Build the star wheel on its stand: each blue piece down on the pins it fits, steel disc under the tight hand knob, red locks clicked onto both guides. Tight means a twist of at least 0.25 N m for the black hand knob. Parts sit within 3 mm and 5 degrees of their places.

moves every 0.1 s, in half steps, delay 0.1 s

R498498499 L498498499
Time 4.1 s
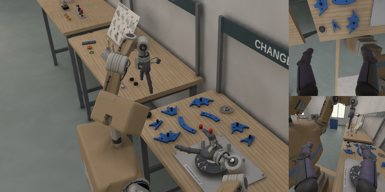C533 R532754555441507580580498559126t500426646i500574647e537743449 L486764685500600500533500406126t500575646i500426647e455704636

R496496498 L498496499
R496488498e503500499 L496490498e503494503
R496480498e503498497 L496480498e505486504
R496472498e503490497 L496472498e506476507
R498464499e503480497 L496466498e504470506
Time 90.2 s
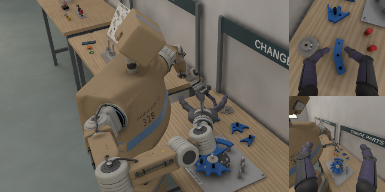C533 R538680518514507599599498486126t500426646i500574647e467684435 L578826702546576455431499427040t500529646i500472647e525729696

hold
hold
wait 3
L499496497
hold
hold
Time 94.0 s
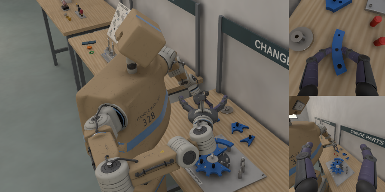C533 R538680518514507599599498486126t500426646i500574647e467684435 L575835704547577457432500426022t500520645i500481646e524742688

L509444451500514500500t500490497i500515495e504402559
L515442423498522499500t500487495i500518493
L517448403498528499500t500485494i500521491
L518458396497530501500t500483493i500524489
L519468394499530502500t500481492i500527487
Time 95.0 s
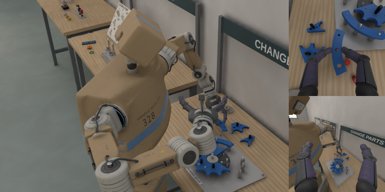C533 R538680518514507599599498486126t500426646i500574647e467684435 L583818660525577441408500461022t500519645i500481646e537712698

L521484393500532500500
L521486395499530502500
L521488395499530502500
L519488394500530500500
L520490393502530501500
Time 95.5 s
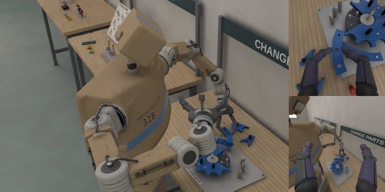C533 R538680518514507599599498486126t500426646i500574647e467684435 L589815632508577436401500488022t500519645i500481646e542721693

L520492393502530501500
L520492391499532502500
L521492395500530500500
L521492393500530500500
L521494395502530501500
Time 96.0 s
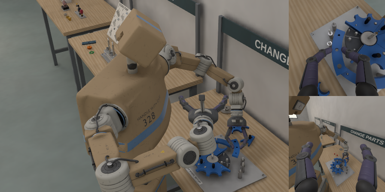C533 R538680518514507599599498486126t500426646i500574647e467684435 L594814605491577437401500515022t500519645i500481646e556733675

L519494410502526501500
L514496430501520498500
L505504465t500483493i500527488
L498510490t500485494i500524490
L495508502t500491497i500514495
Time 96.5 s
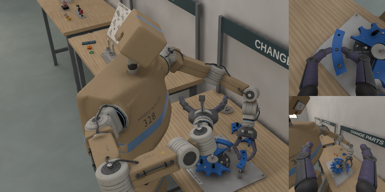C533 R538680517514507599599498486126t500426646i500574647e467684435 L597815587480577440405500532022t500519645i500481646e568735651

L497502503500500500500t500492498
hold
L498496499i500513496
hold
hold
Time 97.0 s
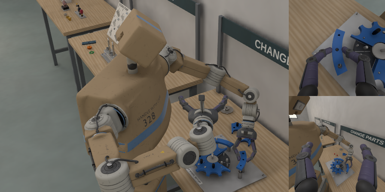C533 R538680518514507599599498486126t500426646i500574647e467684435 L597816587480577440405500532023t500520646i500481646e568735650

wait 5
L496496500
L495496502
L495496502
hold
hold
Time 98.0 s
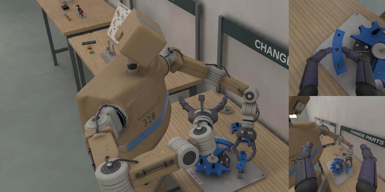C533 R538680518514507599599498486126t500426646i500574647e467684435 L597816587480577440405500532023t500520646i500481646e568735651

hold
L497498501497500501500
L499500502
L499504502497500501500
L497506501
L496508500
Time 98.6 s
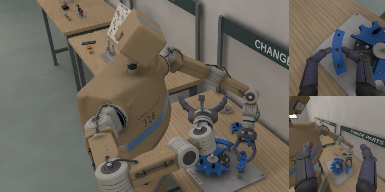C533 R538680518514507599599498486126t500426646i500574647e467684435 L597817588479576439405500532023t500520646i500481646e569735649

L496508500
L496508500
L497506501
L496508500
L496508500
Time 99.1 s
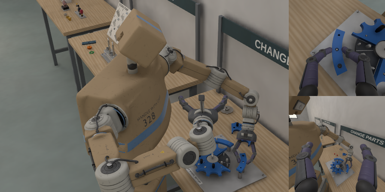C533 R538680518514507599599498486126t500426646i500574647e467684435 L597820587479576438405500532023t500520646i500481646e569736646

L495508502
L497508503
L496508500
L496506500
L497502501
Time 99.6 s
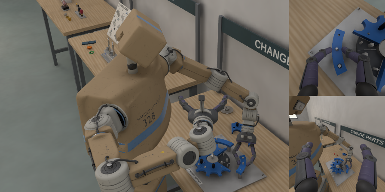C533 R538680518514507599599498486126t500426646i500574647e467684435 L597824587479576438405500532023t500520646i500481646e569737642

hold
Lt500489496i500515495
Lt500487495i500518493
Lt500489496i500515495
L495496502t500496499i500505499
Lt500501500i500499500
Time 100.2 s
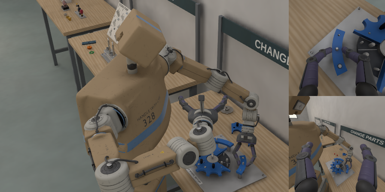C533 R538680518514507599599498486126t500426646i500574647e467684435 L597824587479576438405500532023t500520646i500481646e569737641

L495494502t500503500i500497500
L495490502500502500500t500505500i500495500
L499478513504512500500t500508500i500492500
L503466523508522497500t500506500
L508466532511532494500t500503500i500496500e530456443
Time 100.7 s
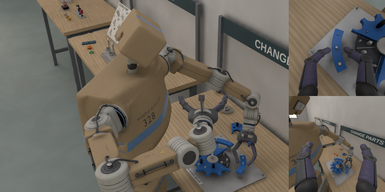C533 R538680518514507599599498486126t500426646i500574647e467684435 L598822589476577441407500537037t500528646i500474646e570735641

L512474541514540493500e525458430
L521474547516544489500e520462436
L519476555517552486500e512470457
L517482565518560484500
L517486569517562481500
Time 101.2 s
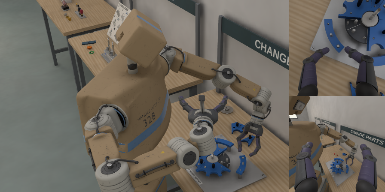C533 R538680518514507599599498486126t500426646i500574647e467684435 L603816601465586463429501570041t500529646i500472646e576725628

L519488570515564481500t500495500i500505500
L519492570512564479500
L519494570511564476500t500495500
L517496569507562475500t500499500i500501500e510472522
L516498571504562476500t500493498i500509498e506480531
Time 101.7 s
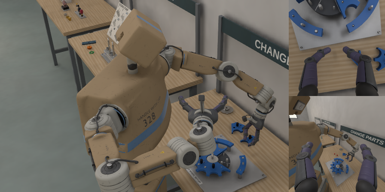C533 R538680518514507599599498486126t500426646i500574647e467684435 L610815619470595492478501598031t500524646i500476646e578718627

L514502572502564477500t500499500i500501500e504484545
L515504570500564476500t500491498i500512497e500486564
L516506571498564475500t500499500i500501500e495490575
L518510567495560478500t500502501i500498501e489498569
L516516558493552482500e484508556
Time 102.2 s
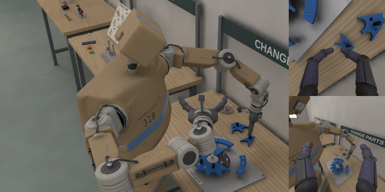C533 R538680518514507599599498486126t500426646i500574647e467684435 L616817637490599503534500594018t500518645i500484645e579713643

L511518544493540486500e485516539
L506518527495524491500
L501514512498512495500
L498506504
hold
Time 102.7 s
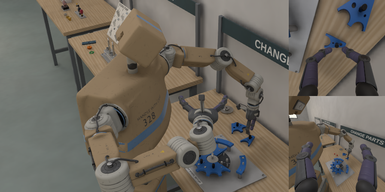C533 R538680518514507599599498486126t500426646i500574647e467684435 L619822645500600500557500582026t500522646i500479646e576716653

L496496500
hold
L496500500
L497512501499502497500
L497526501t500495500i500507500
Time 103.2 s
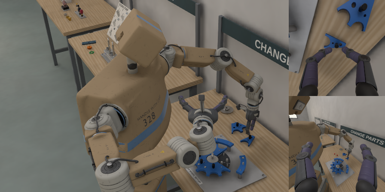C533 R538680518514507599599498486126t500426646i500574647e467684435 L619822646500600500557500582026t500522646i500479646e576716653

L498534499i500510500
L496532498t500494500i500505500
L498522499t500494500i500505500
L497510501t500499500i500502500
Lt500492496i500514494
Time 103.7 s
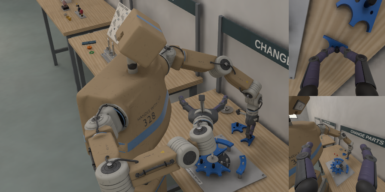C533 R538680518514507599599498486126t500426646i500574647e467684435 L620830646501600500558500582011t500514646i500487647e575723648

Lt500484492i500525487
Lt500479489i500530483
Li500528484
L494492499i500528484
L490474493500494500500t500481491
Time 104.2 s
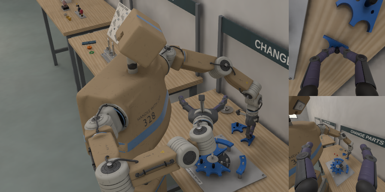C533 R538680518514507599599498486126t500426646i500574647e467684435 L620831646501600500558500582007t500513645i500489646e575724647

L483454484500484500500i500529484
L468442464500466500500
L456442447500452500500
L449448438500444500500
L449460438499444502500
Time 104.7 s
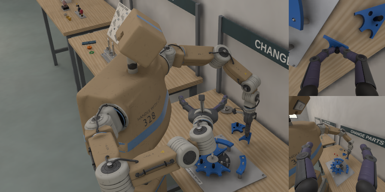C533 R538680518514507599599498486126t500426646i500574647e467684435 L613820638502600500534499594007t500513645i500489646e575715657

L449470438499442502500
L449476438499442502500
L451482439499444502500e507498484
L451484439497442501500e509500480
L453484439497442501500e507506479
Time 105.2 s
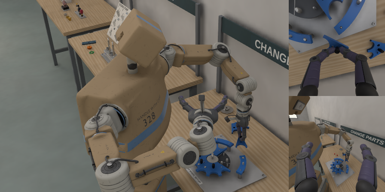C533 R538680518514507599599498486126t500426646i500574647e467684435 L600813622501600500484500599007t500513645i500489646e575713659

L449486438499440502500e505516474
L449488438500442500500e507520466
L453492439500444500500e507516464
L451494439498442499500
L451494439497442501500
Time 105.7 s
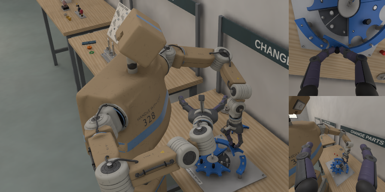C533 R538680518514507599599498486126t500426646i500574647e467684435 L588811606501600500437501578007t500513645i500489646e576716653

L450496440499442502500
L452498441499442502500e507514444
L460504452500452500500e508504449
L469508462500464500500e504508458
L482512481500480500500e500510476
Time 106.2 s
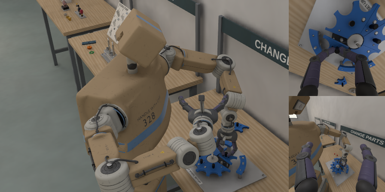C533 R538680518514507599599498486126t500426646i500574647e467684435 L576812591501600499409501541007t500513645i500489646e577720641

L493514497
hold
hold
L499498502
hold
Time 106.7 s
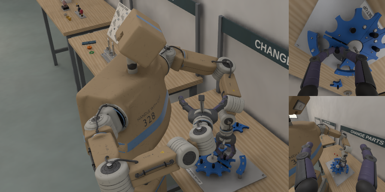C533 R538680518514507599599498486126t500426646i500574647e467684435 L575814590501600499406501535007t500513645i500489646e577722638

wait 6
L499498502
hold
L498498504
hold
hold
hold
L498500499501500498500
L499502497500502496500
